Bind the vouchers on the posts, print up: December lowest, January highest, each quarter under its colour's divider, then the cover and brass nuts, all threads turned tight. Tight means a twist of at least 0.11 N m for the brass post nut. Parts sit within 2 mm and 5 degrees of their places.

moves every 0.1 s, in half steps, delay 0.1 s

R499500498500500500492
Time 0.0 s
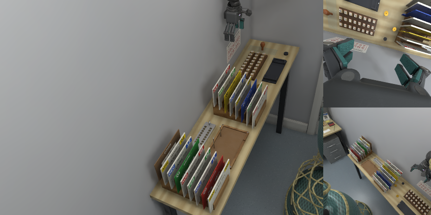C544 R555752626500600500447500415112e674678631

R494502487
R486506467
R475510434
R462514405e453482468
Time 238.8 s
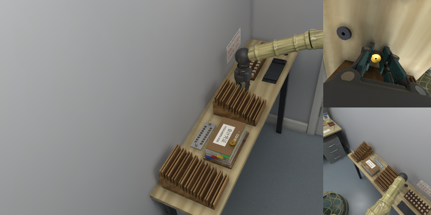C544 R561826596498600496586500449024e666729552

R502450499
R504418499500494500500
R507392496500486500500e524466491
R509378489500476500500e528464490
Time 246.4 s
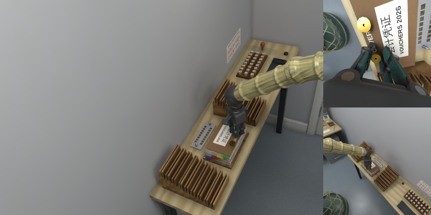C544 R538804507503600501456501590030e612671450

hold
R502500499502492499500
R505500496500456500500
R508500493500418500500
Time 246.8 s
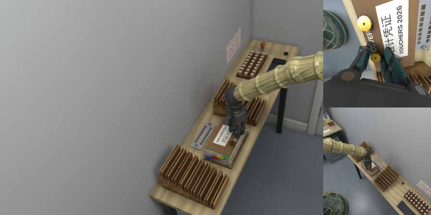C544 R538804507504600502450500586032e612671449

R511500495498400501500
R509500495498396501500
R510500497498396501500e554490584
R510498499498398501500e555496588
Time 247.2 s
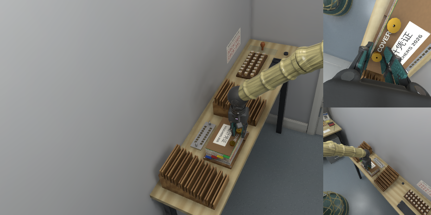C544 R540804506501600503404500529032e621668463

R509498502498398501500e553504589
R507500502500398500500e550512587
R507500504500396500500
R506500505498396501500
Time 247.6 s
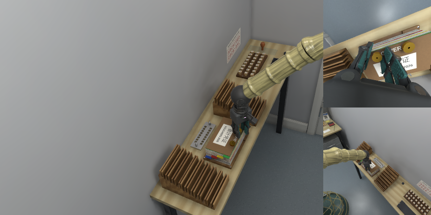C544 R542804506499600503412500453032e632669482

R504500505498398499500
R502500506499398498500e538538587
R500500506500398500500
R500500506500396500500
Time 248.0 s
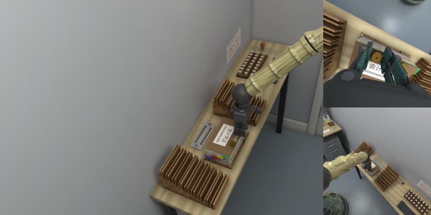C544 R543804508498600501471500404032e641675501

R497500505500396500500
R495500504499398498500e522552571
R495500504499398498500
R497500503500398500500
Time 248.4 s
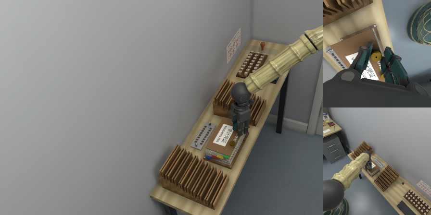C544 R542804509499600499547500412032e647685517

R496500499500396500500e513550551
R495498497500396500500
R496502499500398500500
R497502497500396500500e506544536
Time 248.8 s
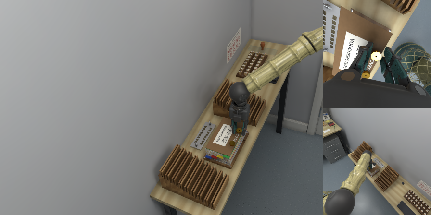C544 R541804509500600499596500471032e650696528

R496498495500396500500
R497500497500398500500e504540530
R499500498501398502500
R501500498501396502500e508538527
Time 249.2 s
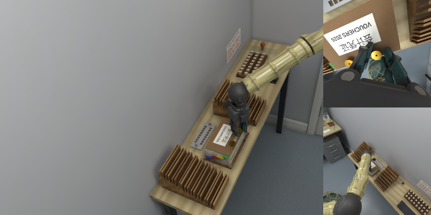C544 R541804509501600499589500546032e651705535

R501500496500396500500
R501500496500402500481
R499500498501440502500e504520513
hold
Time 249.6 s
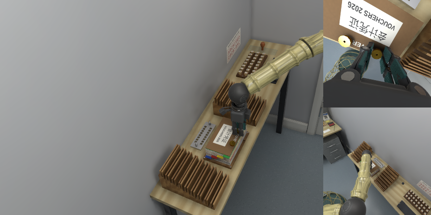C544 R541804508500600499535501594024e652712540

R502500499500498500500
hold
hold
R502500501500534500500
R502500501499568498500e496478487
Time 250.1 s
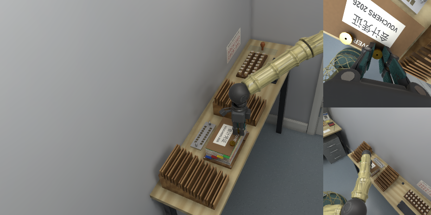C544 R541804508500600499532501595023e652713541

R502500501501590498500
R502500501501604498500e493464475
R502500501502608499500
R502500501502610499500e493458469
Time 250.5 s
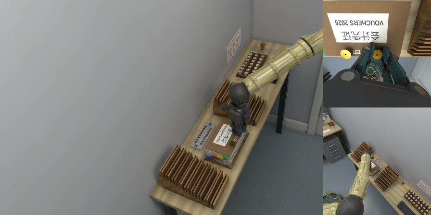C544 R541804508500600499581501559023e651707537

R502500501499612498500
R502500501499614498500
R502500501501616498500e488452458
R502500501501616498500
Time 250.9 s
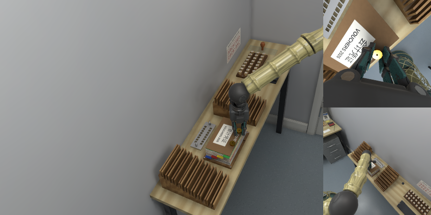C544 R541804508500600499598500482022e649698530

R502500501501616498500
R502500501501620498500e478446440
R502500501501622498500
R502500501501620498500e474448431
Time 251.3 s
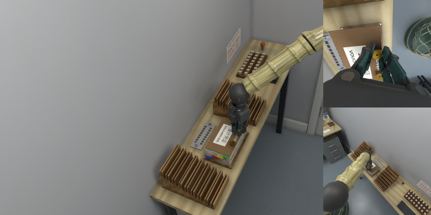C544 R541804508500600499550499413022e646688519

R502500501501620498500
R502500501501622498500
R503500503501622498500e463456415
R503500503501620498500
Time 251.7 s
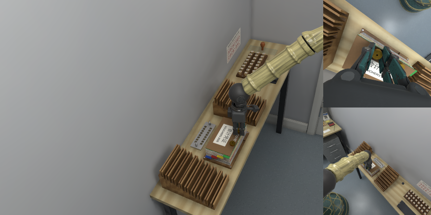C544 R541804508499600499463499407022e640677503

R503500503501620498500e459466410
R503500503501622498500
R503500503501622498500e456478405
R503500503501622498500
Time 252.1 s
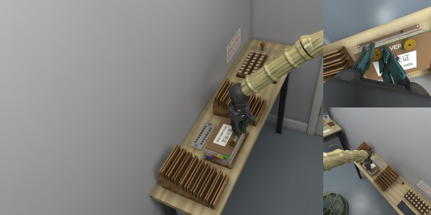C544 R541804508500600499405499470022e632670485

R503500503501620498500e451488404
R503500503503620497500
R503500503503614497500e452502408
R503500503503598497500
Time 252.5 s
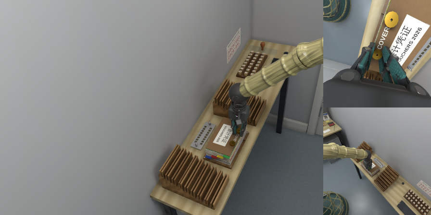C544 R541804508499600498417500555022e622668466

R503500503501570498500
R503498503502534499500
hold
hold
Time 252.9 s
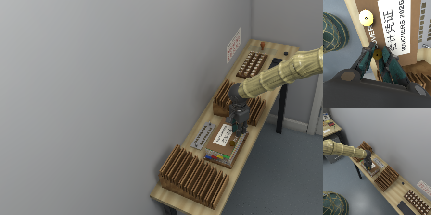C544 R541804508500600499454500589022e617669454

R503498503502502499510
hold
hold
R500498500500502500500
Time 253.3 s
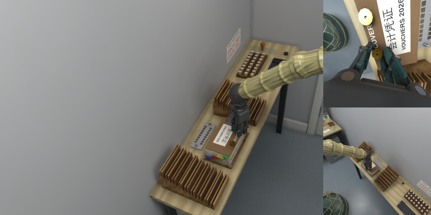C544 R541804508500600500455500589032e617669454

R499500498500486500500
R499500498500456500500
R500500500500424500500
R501500502500400500500
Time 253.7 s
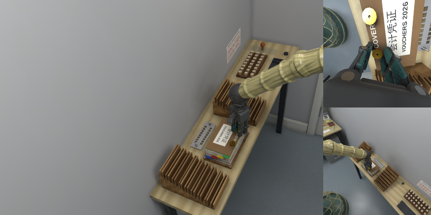C544 R541804508500600500442500582032e618669457

R500500500500386500500e545500591
R500500500500384500500
R500498500500382500500
R500500500500382500500e546518593
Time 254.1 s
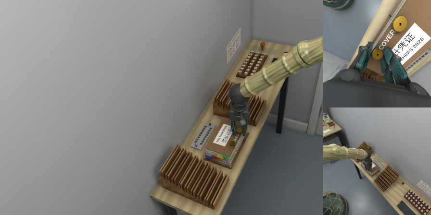C544 R541804508500600500401500514032e627668475

R500500500500382500500
R502500501498384501500
R499500498498384501500e540534588
R499500498500382500500
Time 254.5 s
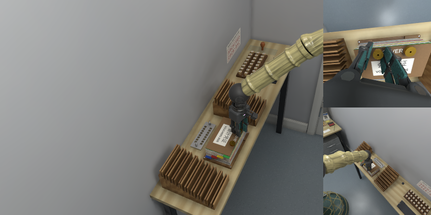C544 R541804509500600500427500432032e636673494

R500500500500382500500e534544582
R499500498500382500500
R500500500500384500500e527550573
R499500498500384500500
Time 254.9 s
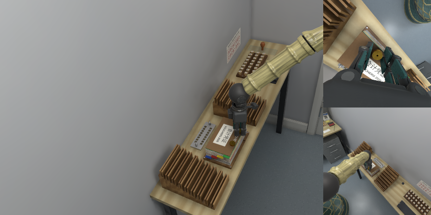C544 R541804508500600500508500400032e643682512

R499500498500384500500
R499500498500384500500e520552557
R499500498500386500500
R500500500500388500500
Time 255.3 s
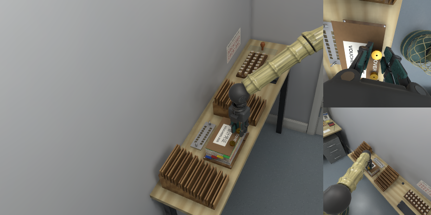C544 R541804508500600500582500443032e648693525

R499500498500390500500e512548540
R499500498500390500500
R500500500500392500500
R500500500500392500500e509542531
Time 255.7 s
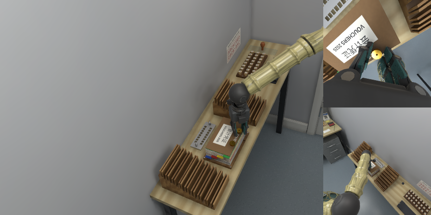C544 R541804508500600500597500523032e651703534

R499500498500394500500
R500502500500404500500
R500500500499418498481e503530518
R499498498499448498500
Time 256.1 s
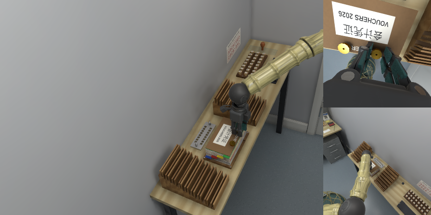C544 R541804509500600500553500585032e652711540

R499500498500480500500
hold
R502500501500504500500
R502500501500528500500
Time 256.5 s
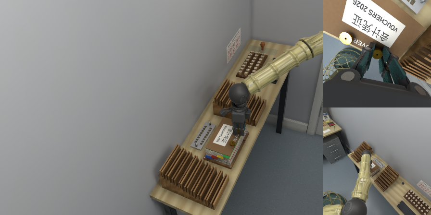C544 R541804508500600500531500595022e652714541

R502500501500558500500
R500500500500584500500e496474485
R502500501500602500500
R502500501500608500500
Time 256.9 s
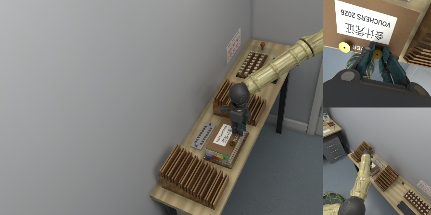C544 R541804508500600500564501577022e652710539

R502502501499610498500e492462471
R502502501501610498500
R502502501501612498500e488456464
R502502501501614498500
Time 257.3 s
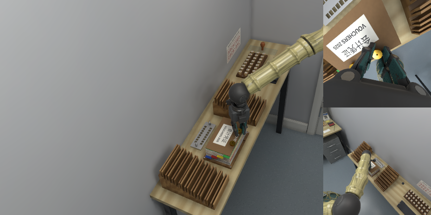C544 R541804508500600499600501506022e650702533

R502502501499616498500
R502502501501616498500e484452451
R502502501501618498500
R502502501501620498500
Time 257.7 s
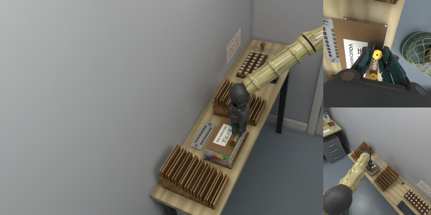C544 R541804508500600499570500429022e647692524

R502502501501620498500e474446432
R502502501501620498500
R502502501501620498500
R502502501501622498500e466456418
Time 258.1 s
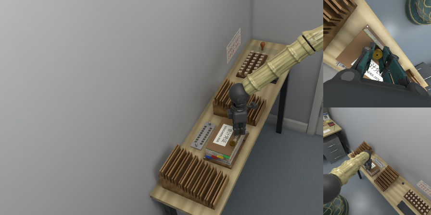C544 R541804508499600499490499401022e642681510

R503502503501622498500
R505502503501620498500
R503502503501620498500e457468408
R503502503501620498500
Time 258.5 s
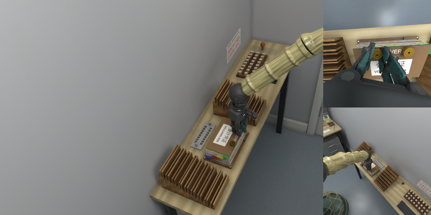C544 R541804508499600499416499446022e635672492

R503502503501620498500
R503502503501620498500e451488402
R503502503501620498500
R503502503501616498500e450500406
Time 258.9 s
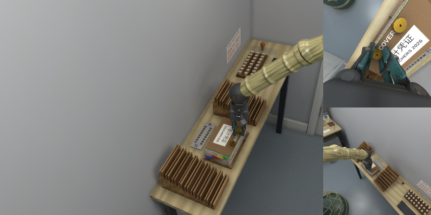C544 R541804508499600499405500532022e626668473

R503502503503600497500
R503500503503576497500
R503500503501542498500
hold
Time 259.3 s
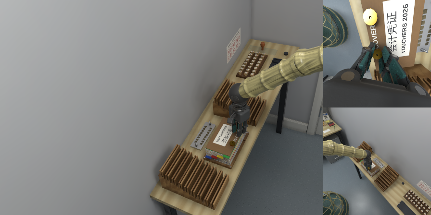C544 R541804508499600499450500587022e618669456

hold
R503500503501502498510
Re501500504
R503500503
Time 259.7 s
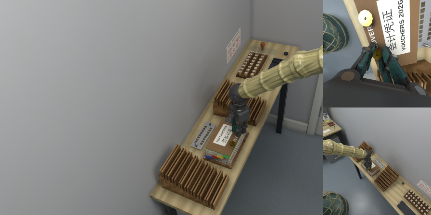C544 R541804508500600499456500590024e617669454

R502500501500500500500
R499500498500490500500
R497500497500460500500
R500500500500430500500
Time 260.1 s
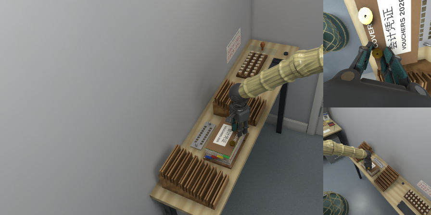C544 R541804508500600500453501588032e617669456

R500500500500404500500
R500498500500390500500
R500498500500384500500e548506594
R500500500498382501500
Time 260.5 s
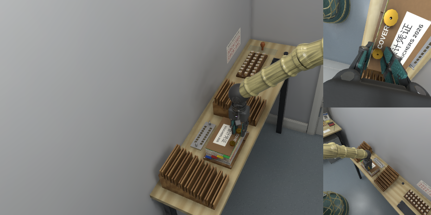C544 R541804508500600500408500540032e624668469

R502500501498382501500
R500500500500382500500
R499500498500382500500e540530588
R499500498498382501500
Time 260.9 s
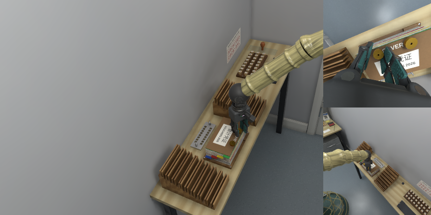C544 R541804508500600500412500453032e634672490

R500500500498384501500
R500500500500384500500e533544580
R499500498500382500500
R500500500500382500500
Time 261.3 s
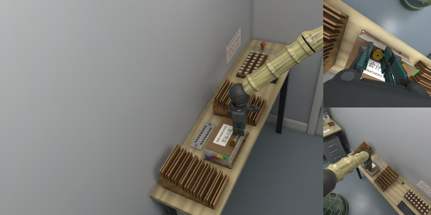C544 R541804508500600500481500402032e642680508

R500500500500382500500e526552568
R499500496500384500500
R499500498498386501500
R499500498498386501500e517550551
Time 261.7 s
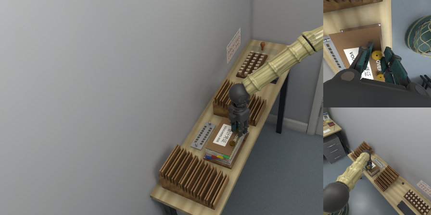C544 R541804509500600500564500423032e647691523

R499500498500388500500
R500502500500388500500e512548540
R500500500500390500500
R500500500500392500500e509544533
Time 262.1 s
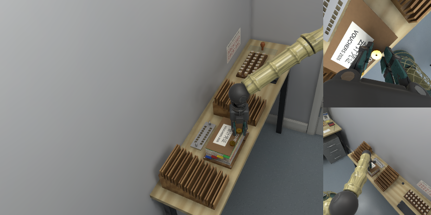C544 R541804508500600500600500498032e650701533

R499500498500392500500
R499500498500392500500
R499498498500402500500e507534523
R499500498500414500481
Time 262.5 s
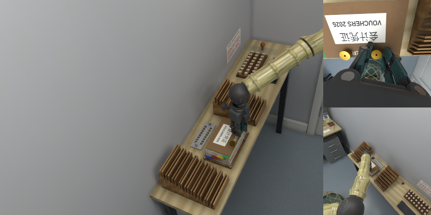C544 R541804509500600500569500572032e652710539

R500502500500440500500
hold
R502500501500496500500
hold
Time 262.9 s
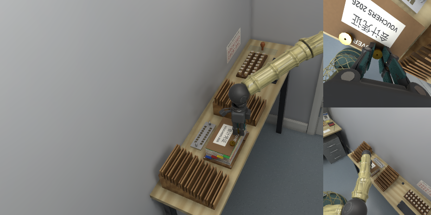C544 R541804508500600500532500595022e652714541

R502500499500520500500
R502500499500552500500e500486492
R502500499500580500500
R502500501500600500500e496470480
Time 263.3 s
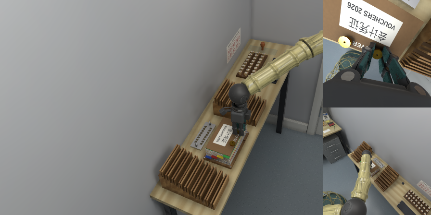C544 R541804508500600500548500588022e652713541

R502500501500608500500
R502500501500610500500
R502500501499610498500e492460471
R502500501499610498500
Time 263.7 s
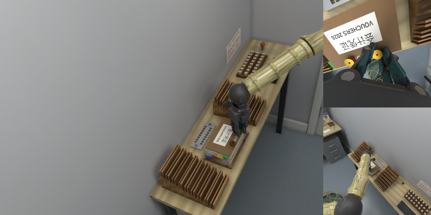C544 R541804508499600500595501531022e651705535

R502500501500610500500e489456463
R502500501501612498500
R502500501501614498500e485452454
R502500501501618498500
